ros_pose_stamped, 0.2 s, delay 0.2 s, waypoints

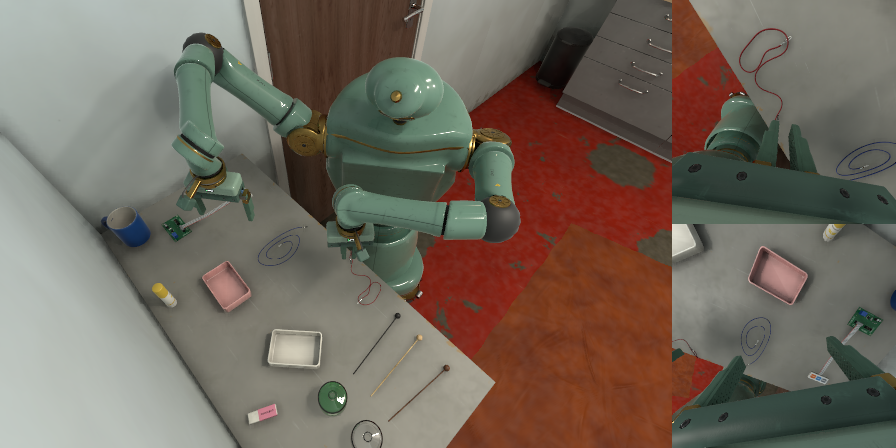R 423 -383 203, 0 0 -100, 0 -100 0, 110. L 411 -87 64, 0 0 -100, 20 -98 0, 15. Camera 886 -51 876, -57 -8 -82, -15 99 0
right_pose: {position: {x: 0.4229, y: -0.3826, z: 0.2028}, orientation: {x: 1.000, y: 0.000, z: 0.000, w: 0.000}}
right_gripper: {position: 0.1100}
left_pose: {position: {x: 0.4114, y: -0.0865, z: 0.0640}, orientation: {x: -0.995, y: -0.101, z: -0.001, w: 0.001}}
left_gripper: {position: 0.0150}

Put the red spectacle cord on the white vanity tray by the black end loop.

right_pose: {position: {x: 0.4227, y: -0.3825, z: 0.2032}, orientation: {x: 1.000, y: 0.000, z: 0.000, w: 0.000}}
left_pose: {position: {x: 0.4138, y: -0.0899, z: 0.0579}, orientation: {x: -0.995, y: -0.096, z: -0.002, w: 0.000}}
